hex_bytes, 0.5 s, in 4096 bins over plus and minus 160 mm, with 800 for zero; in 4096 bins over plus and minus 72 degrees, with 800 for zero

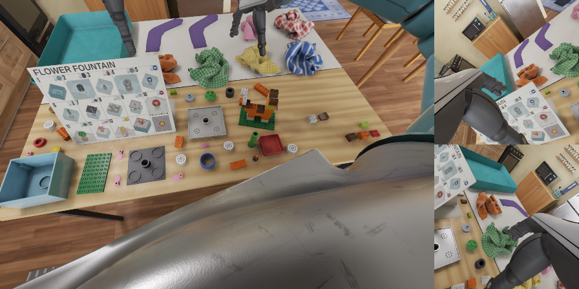R 86 297 483, 0 100 0, -63 0 78, 96, tips 15 -12 123, 21 106 124, 4 106 125. L -194 213 376, 0 100 0, 41 0 -91, 96, tips 15 12 123, 21 -106 124, 4 -106 125. Base. Camera 644, 0 89 46, 100 0 0

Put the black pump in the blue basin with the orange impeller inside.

8008008008008008000008008008008008008008008008008008008008008008000008008008008008008008008008006941DD86D
